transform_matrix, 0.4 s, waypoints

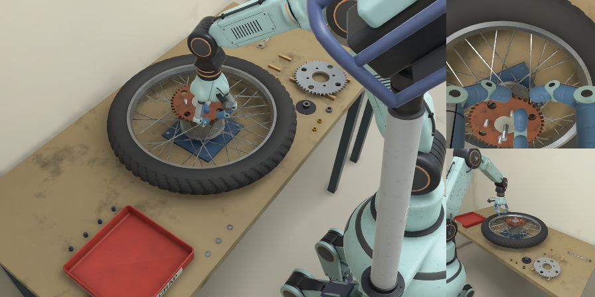R 447 127 188, 0 0 -100, 77 64 0, 26, tips 0 -21 133, 18 10 133, -18 11 133. Base. Camera -168 777 1083, 44 -49 -75, -76 -66 -1
matrix: -0.644 0.765 0.001 0.447 0.765 0.644 -0.002 0.127 -0.002 0.000 -1.000 0.188; gripper: 0.026; thumb: 0.000 -0.021 0.133; index: 0.018 0.010 0.133; middle: -0.018 0.011 0.133
base: 0.000 0.000 0.000

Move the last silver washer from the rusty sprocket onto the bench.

matrix: -0.349 0.937 0.005 0.577 0.937 0.349 -0.011 0.031 -0.012 0.001 -1.000 0.170; thumb: 0.000 -0.022 0.132; index: 0.018 0.011 0.132; middle: -0.018 0.011 0.132
